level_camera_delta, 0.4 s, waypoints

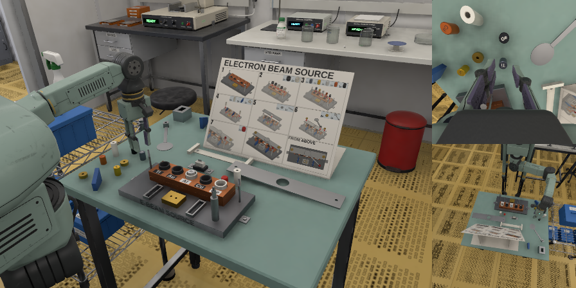R -262 533 988, 0 100 0, 74 0 67, 34. Base. Camera 595, -2 49 87, 100 5 0

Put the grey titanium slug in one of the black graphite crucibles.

R497522499500500500500 B500500500
